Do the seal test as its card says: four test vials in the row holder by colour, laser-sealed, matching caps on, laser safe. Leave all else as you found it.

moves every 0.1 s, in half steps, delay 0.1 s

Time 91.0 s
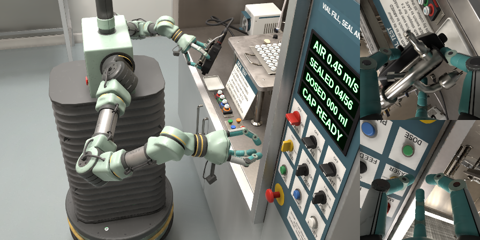C539 R553696458595526515486496599025t500480646i517510646m482510646e440718464 L535743664577550461442581489072t500546646i538476646m461486646e451743737

R502550562498506543500 L499492539492472527500t499494500e522474510
R503550563498506543500 L501492539492472525500t499494499e521474507
R503550563500508543500 L503492540492472525500t498494499e523474506
R505550565500508541500 L505494538492472525500t498494499i468515489e526472504
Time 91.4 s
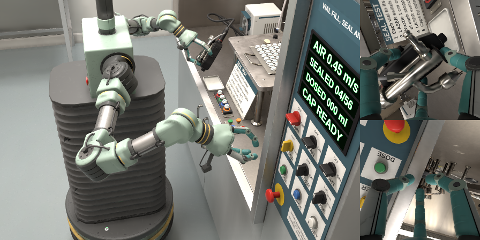C539 R554707469585551511491494599024t500480646i517510646m482510647e442711463 L535743671573561471432567471072t500546646i538476646m461486646e455739738

R505548565498508541500 L505494538492472527500t498494499
R507546565498506541500 L505492538492472527500t498494499
R509548572498506541500 L506494536492472527500t499494499
R511552581500506541500 L508494537492472525500t499494499i468516489
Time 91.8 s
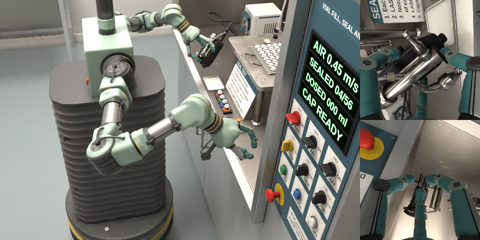C539 R555716479572569507498493600024t500480646i517510646m483510647e451704462 L536743678567571478428553455072t500546646i537476646m461485646e460734739

R514554588500506541500 L510496535492472525500t499494500m539496488
R515554592498506543500 L512496536492472525500t499494500
R516552594498508543500 L515498532494472525500t499494500
R518552597498508543500 L515498532494472525500t498494499i469517489
